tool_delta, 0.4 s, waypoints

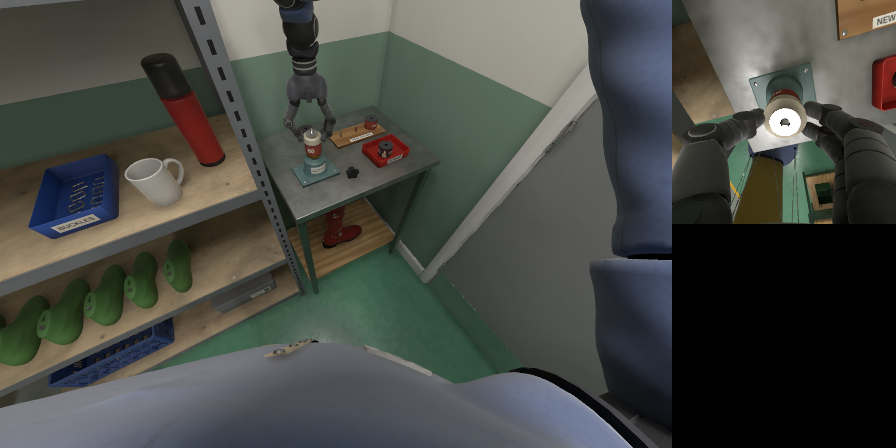R -78 417 643, 0 100 -1, 98 0 18, 47, tips 0 -35 176, 15 34 178, -15 35 178. Base. Camera 1397, 0 82 58, 100 0 0

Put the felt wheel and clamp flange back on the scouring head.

R500500503500500500505t500497500i500503500m500503500 B500500500
